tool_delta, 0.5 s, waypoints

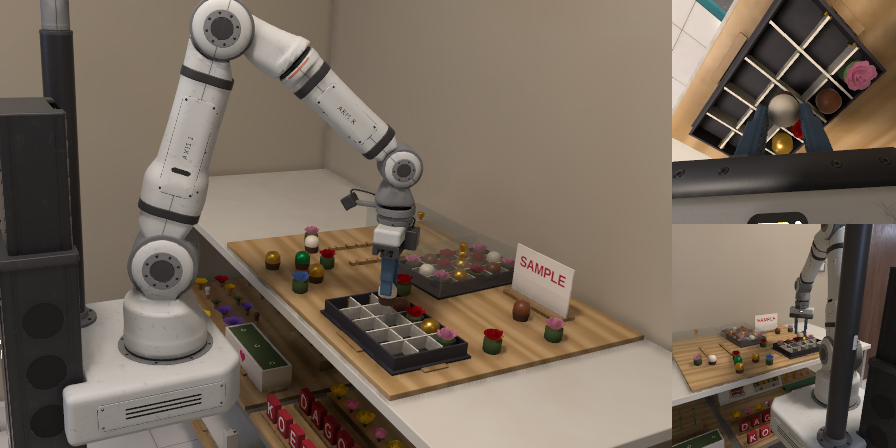R 129 519 1246, 0 100 1, 30 -1 95, 32. Base. Camera 1404, 2 31 95, 100 -6 0

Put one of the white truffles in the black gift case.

R420428504501499500496 B500500500
